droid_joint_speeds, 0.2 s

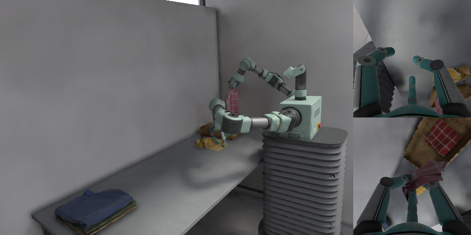R joints 115 38 -74 84 -141 123 1, 607 -246 1193, 56 1 -83, -83 0 -56, 0, tips 0 -9 146, 3 5 147, -7 5 143. L joints 109 68 -95 119 -112 112 40, 403 323 950, 3 -10 -99, 91 42 -1, 63, tips 0 10 147, 43 -25 147, -50 -29 147. Torso joints 269. Base. Camera -371 1634 1492, 63 -74 -24, -78 -63 -8

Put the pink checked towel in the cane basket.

[-0.22, -0.08, 0.12, -0.15, -0.15, -0.17, -0.02, 0.69, 0.000, 0.000, 0.000, 0.000, 0.000, 0.000, 0.000, 0.000, 0.000, 0.01, 0.00, 0.00, 0.00, 0.00, 0.01, 0.00, 0.56, 0.000, 0.000, 0.000, 0.000, 0.000, 0.000, 0.000, 0.000, 0.000, -0.002, 0.000, 0.000, 0.00]
